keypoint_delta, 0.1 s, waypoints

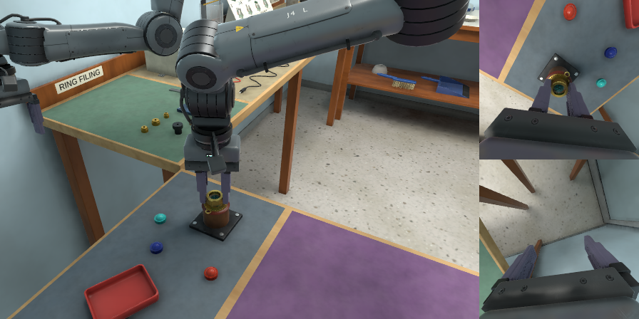R -508 416 699, 3 99 -16, -57 -12 -81, 94. L -44 441 523, 0 100 0, -100 0 4, 32. Base. Camera 515, 0 57 82, 100 -1 0

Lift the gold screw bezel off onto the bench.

R500500500 L499488497511500500489500500 B500500500
